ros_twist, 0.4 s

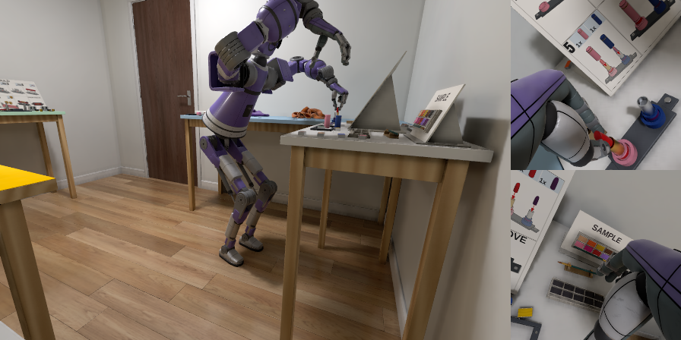R 562 -204 1076, 0 0 -100, 100 0 0, 96, tips 15 -12 123, 21 106 124, 4 106 125, -13 107 122. L 415 343 933, 1 2 -100, -99 13 -1, 1, tips 16 -35 124, 17 -56 126, 7 -45 63, -11 -43 55. Base. Camera 910 -1029 929, -60 76 -26, 78 62 2

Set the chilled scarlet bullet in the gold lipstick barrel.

right_twist: {linear: {x: 0.000, y: 0.000, z: 0.000}, angular: {x: 0.00, y: 0.00, z: 0.00}}
right_gripper: {position: 0.096}
right_thumb: {thumb_x: 0.000, thumb_y: 0.000, thumb_z: 0.000}
right_index: {index_x: 0.000, index_y: 0.000, index_z: 0.000}
right_middle: {middle_x: 0.000, middle_y: 0.000, middle_z: 0.000}
right_ring: {ring_x: 0.000, ring_y: 0.000, ring_z: 0.000}
left_twist: {linear: {x: 0.000, y: 0.000, z: -0.015}, angular: {x: 0.00, y: 0.00, z: 0.00}}
left_gripper: {position: 0.000}
left_thumb: {thumb_x: 0.000, thumb_y: 0.000, thumb_z: 0.000}
left_index: {index_x: 0.000, index_y: 0.000, index_z: 0.000}
left_middle: {middle_x: 0.000, middle_y: 0.000, middle_z: 0.000}
left_ring: {ring_x: 0.000, ring_y: 0.000, ring_z: 0.000}
cmd_vel: {linear: {x: 0.000, y: 0.000}, angular: {z: 0.000}}
